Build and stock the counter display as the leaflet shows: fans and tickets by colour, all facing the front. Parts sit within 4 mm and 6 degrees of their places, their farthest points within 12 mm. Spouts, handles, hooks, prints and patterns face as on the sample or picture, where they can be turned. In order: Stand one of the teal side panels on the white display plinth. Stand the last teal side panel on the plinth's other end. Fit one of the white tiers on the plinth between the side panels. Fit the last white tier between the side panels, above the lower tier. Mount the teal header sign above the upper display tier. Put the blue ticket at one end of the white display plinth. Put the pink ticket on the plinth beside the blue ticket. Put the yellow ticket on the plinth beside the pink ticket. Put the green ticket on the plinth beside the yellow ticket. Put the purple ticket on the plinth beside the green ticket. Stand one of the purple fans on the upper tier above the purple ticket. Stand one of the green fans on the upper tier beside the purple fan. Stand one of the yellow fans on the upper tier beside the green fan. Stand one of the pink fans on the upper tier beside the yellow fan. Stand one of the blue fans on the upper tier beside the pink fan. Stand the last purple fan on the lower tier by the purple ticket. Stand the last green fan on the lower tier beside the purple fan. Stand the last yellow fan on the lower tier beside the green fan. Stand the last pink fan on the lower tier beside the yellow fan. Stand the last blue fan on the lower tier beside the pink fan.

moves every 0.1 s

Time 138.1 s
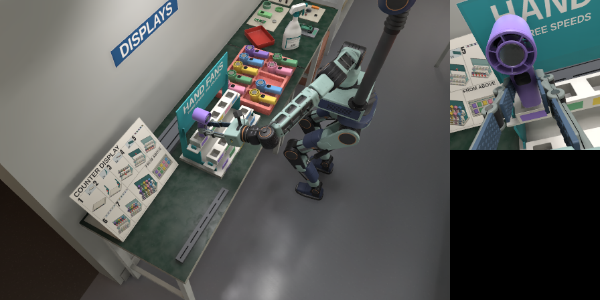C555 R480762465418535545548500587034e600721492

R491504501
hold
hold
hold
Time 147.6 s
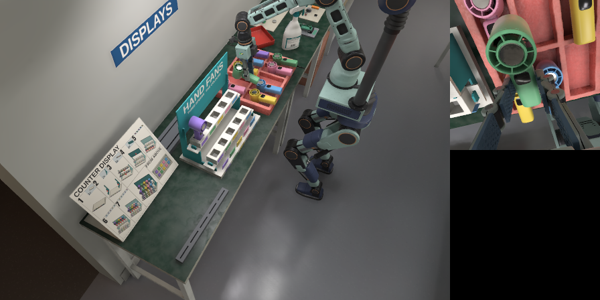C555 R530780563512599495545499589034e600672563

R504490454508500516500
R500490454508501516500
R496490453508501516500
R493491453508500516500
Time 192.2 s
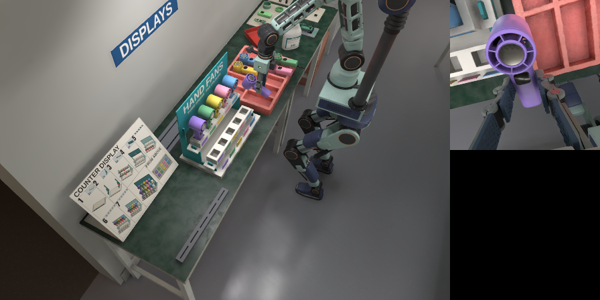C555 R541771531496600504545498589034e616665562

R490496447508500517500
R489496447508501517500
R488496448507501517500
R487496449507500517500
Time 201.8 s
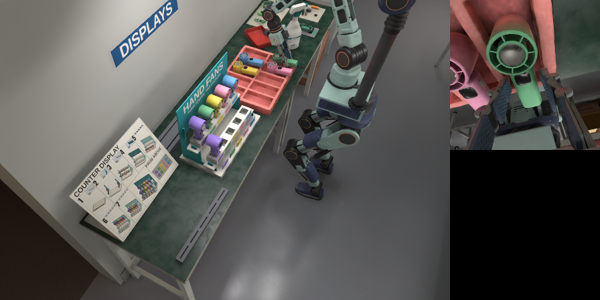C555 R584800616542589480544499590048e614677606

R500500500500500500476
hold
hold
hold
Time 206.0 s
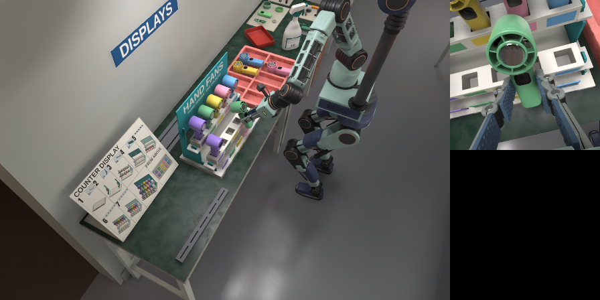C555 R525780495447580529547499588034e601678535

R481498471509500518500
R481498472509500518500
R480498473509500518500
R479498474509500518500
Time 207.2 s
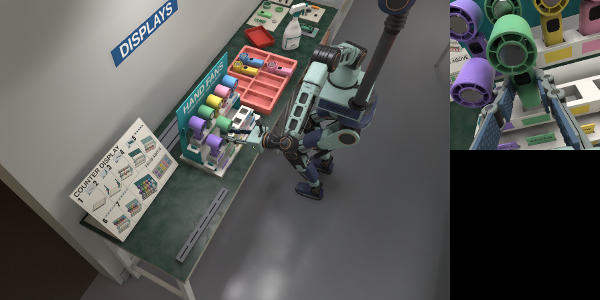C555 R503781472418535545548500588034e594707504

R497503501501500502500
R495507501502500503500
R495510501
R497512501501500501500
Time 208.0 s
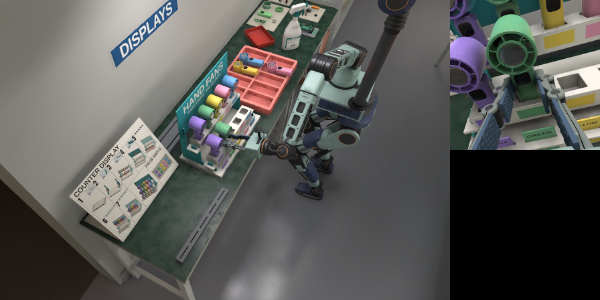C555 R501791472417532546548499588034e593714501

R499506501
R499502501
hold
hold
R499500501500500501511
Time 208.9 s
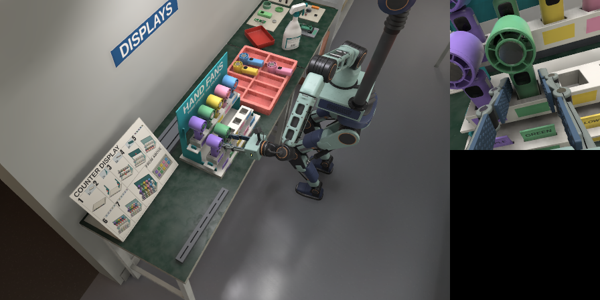C555 R501793473417531545548500588045e593715500

hold
hold
hold
hold
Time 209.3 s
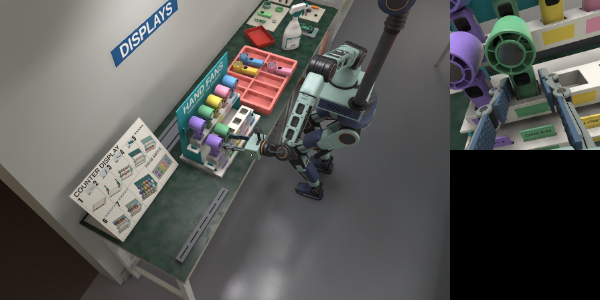C555 R501793473417531545548500588045e593715500

hold
R506498497
R512496493
R520493488
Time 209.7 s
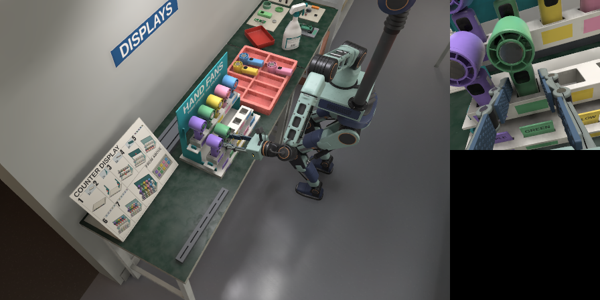C555 R503792472417531545548500588045e594714500

R525491488
R530489495499500497500e509482504
R533489507497500494500e507470514
R530491525494501489500
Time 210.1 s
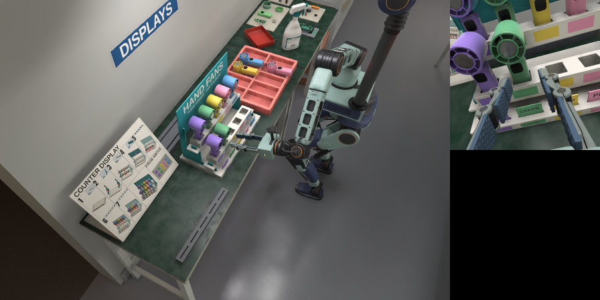C555 R514788469417534545547499588045e598706502

R526495539492500485503
R519497547492500483500
R515499550492501483500
R512501551491501483500
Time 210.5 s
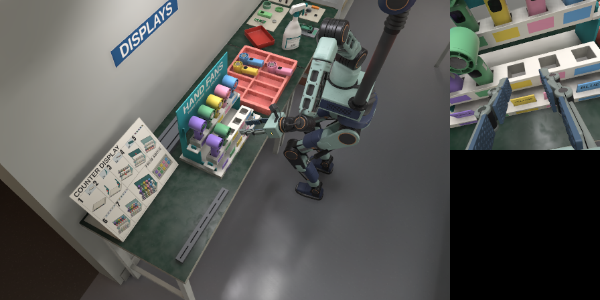C555 R525786486426555539546499589048e600685521

R510501551491501483500
R507501552492500482500
R506502551492500482500
R505502552492501483500
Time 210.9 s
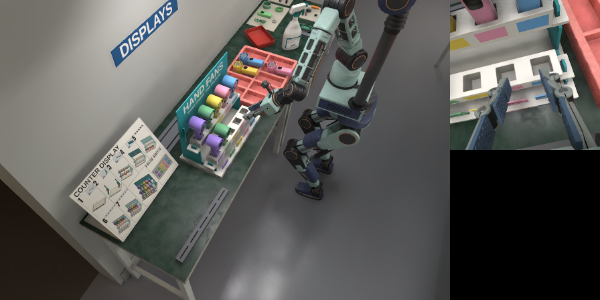C555 R529787511446579529546499589048e606672543

R504501552492500483500
R502501553491500483500
R501501553491500483500
R501501551492500483500
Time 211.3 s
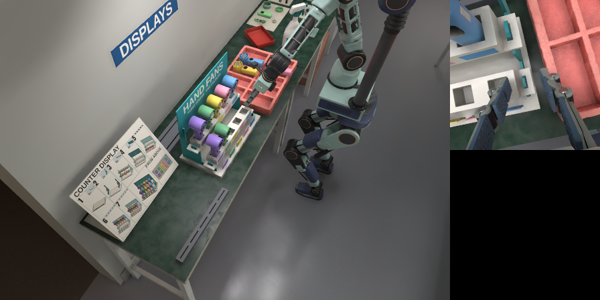C555 R531787533468593517546500589048e611667559

R500501552492500483500
R500501553492499483500
R499501553492499483500e483510536
R498501552492500483500e478515538
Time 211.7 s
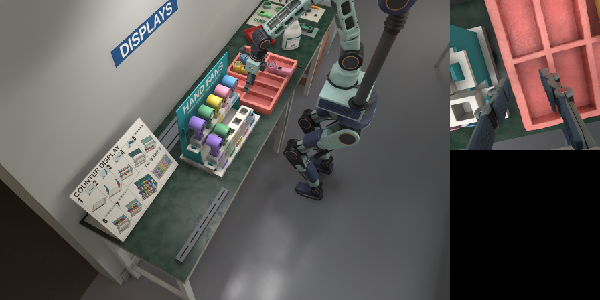C555 R530787553489599506545499589048e606670573

R497501552492500483500
R496500552492499483500
R496500551492499484500
R495500552492500484500
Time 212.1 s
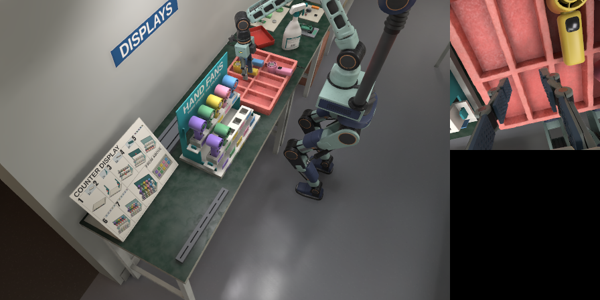C555 R528786578517598492544500590048e595680589

R494500550492500484500
R493501548493500485500
R493504543495500487500
R496507529498500492500
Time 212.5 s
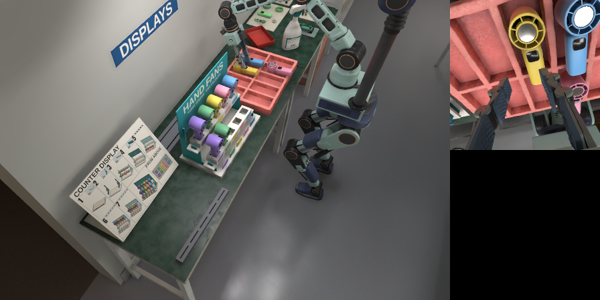C555 R525787598538591480544501590048e582697601

R498509514
R500506505
hold
R500500500500500500500
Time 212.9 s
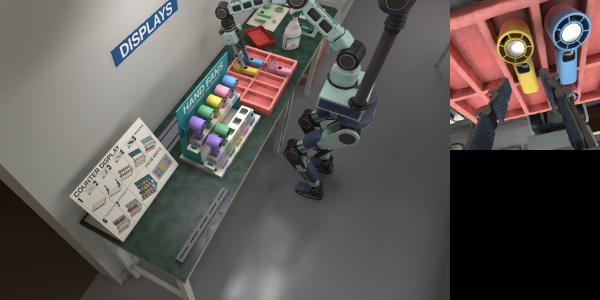C555 R525789602540590480544500590048e580701602

hold
hold
R502505499
R504511497
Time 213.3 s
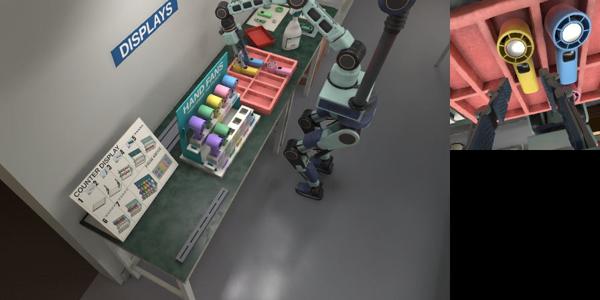C555 R525789602540589480544500590048e580701602

R508519496501499500500
R511523495
R510521496
R506514498
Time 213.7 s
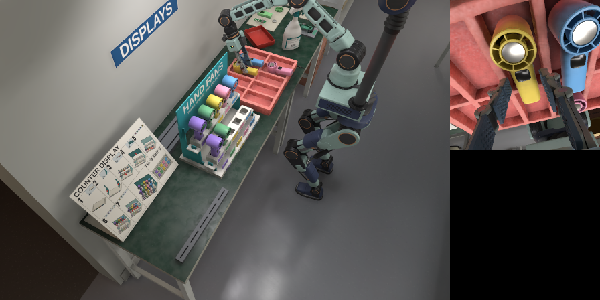C555 R529798600540590481543499590048e581701603

R502506499
R501502499
hold
R500500500500500500476
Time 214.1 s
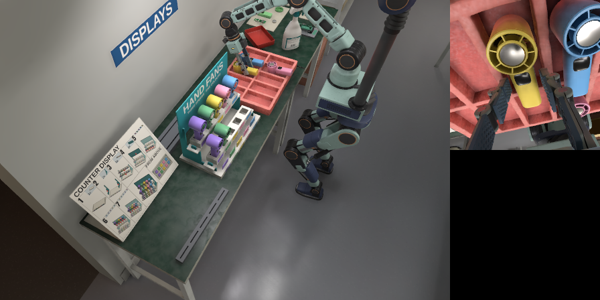C555 R530800600540590481544499590048e581701603

hold
hold
hold
hold
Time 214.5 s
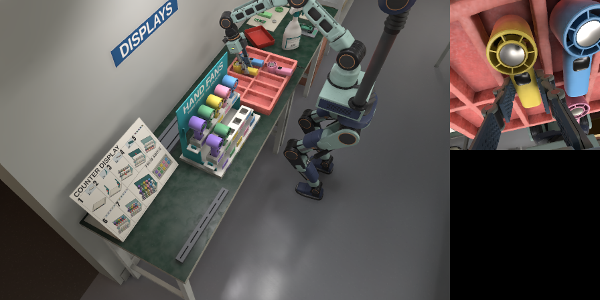C555 R530800600540590481544499590034e581701603

hold
hold
hold
R500493500
R500485500
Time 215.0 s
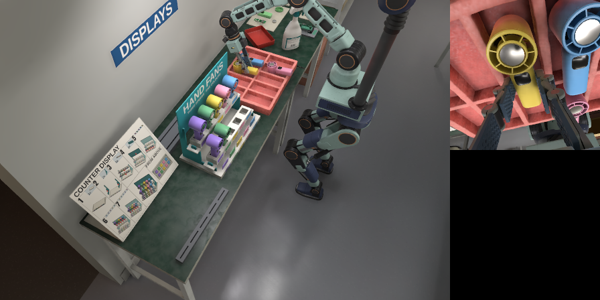C555 R530798600540590481544499590034e581700603

R500477498e507492500
R501473493501500501500
R503477479503500505500
R506484462505500510500
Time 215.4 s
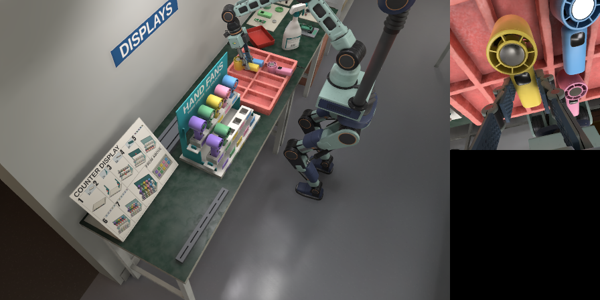C555 R531789594535592484544499590034e586693600

R507490452507500514500
R507493450508500516500
R507494449508501517500
R507493448508501517500
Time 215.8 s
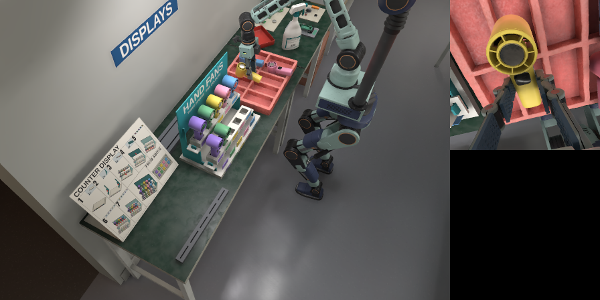C555 R534786572511599496545498589034e600675586

R506493449508500517500
R505493449508500516500
R505493447508500517500
R505492448508500517500
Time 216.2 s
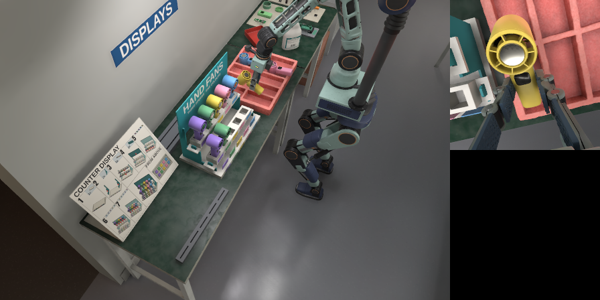C555 R537784549486599509545498589034e614666570

R504491447508500517500
R503490448508501517500
R502491447508501516500
R501490448507500516500
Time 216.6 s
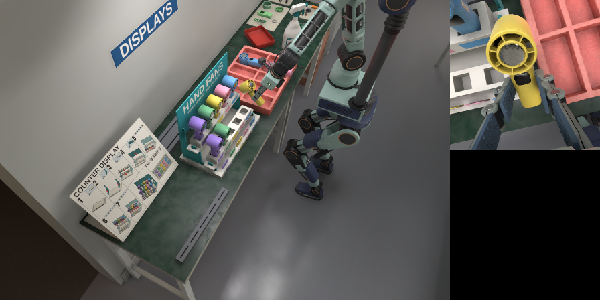C555 R538780527462590522546498589034e619665559

R499489448507500517500
R498487448508501518500
R495487449508501518500
R491488449508500517500e474520462
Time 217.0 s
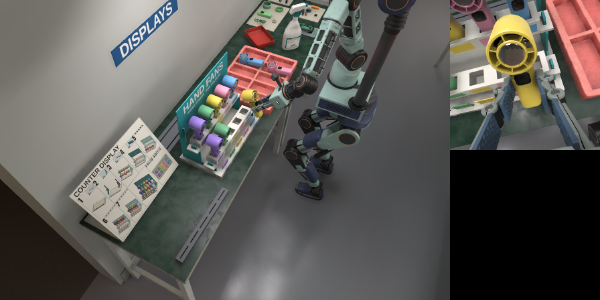C555 R537775507443576532547499588034e612669546

R486488451508500517500e473525458
R480491455508500517500
R470498463508500518500
R461507474509500518500
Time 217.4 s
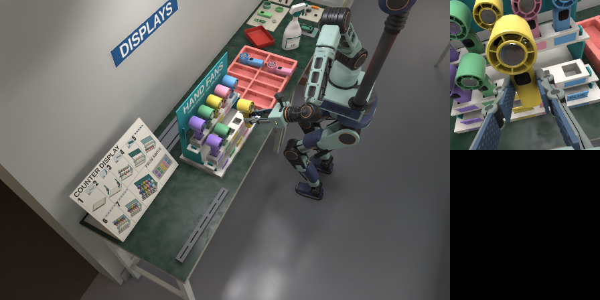C555 R526772487425551542548500588034e601681527

R460517491508500516500
R464523503507499514500
R474520509504499508500
R484514508501499503500
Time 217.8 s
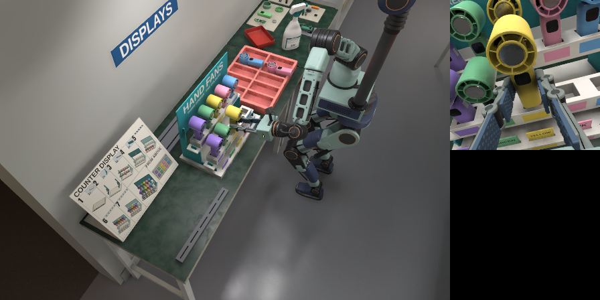C555 R513780486418535545548500588034e594696515

R493506506500500501500
R498503503
hold
hold
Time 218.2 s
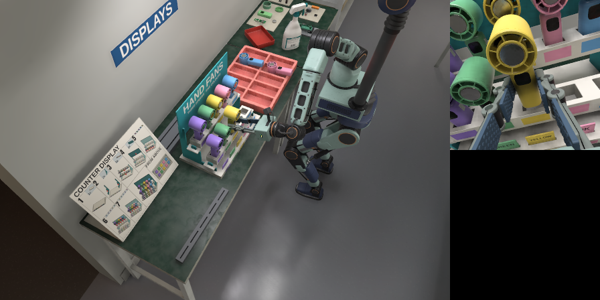C555 R512782487418534545548500588034e593697515

R497503501501500500500
R495506501502500501500
R496510501
R498512500
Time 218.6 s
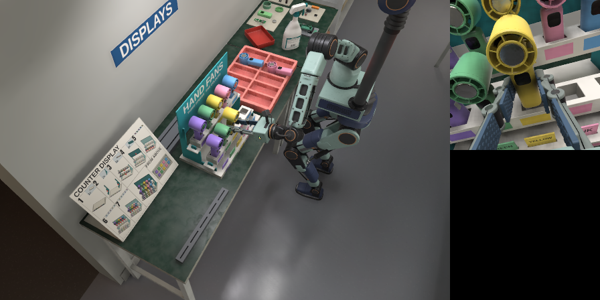C555 R510785488417533546548499588034e591699513

R499515500
R500517500
R500515500
R500511500
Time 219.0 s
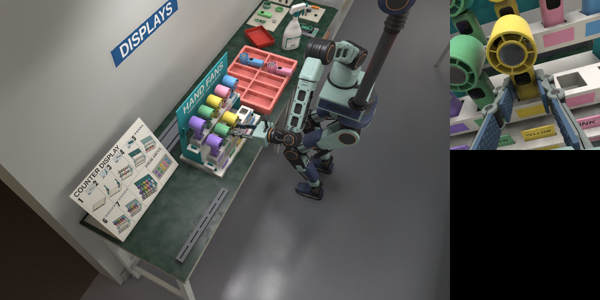C555 R510792488417533546548499588034e590704511

R500506500
hold
hold
R500500500500500500511
hold
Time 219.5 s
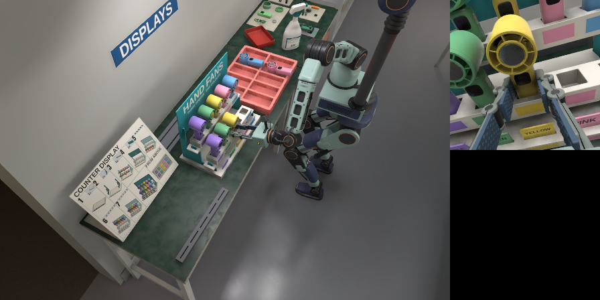C555 R510792488417533546548499588035e589705510

hold
hold
hold
hold
